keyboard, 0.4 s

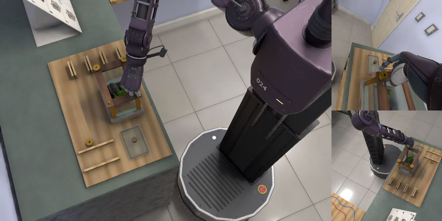R -70 1026 537, 0 100 0, -25 0 -97, 8, tips 1 23 105, 26 50 105, 5 38 59, -8 35 52, -18 34 47. Base. Camera 2066, 2 91 42, 100 -2 0

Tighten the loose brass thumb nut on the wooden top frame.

> x8 thumb 7 4 -1 index -5 -5 -2
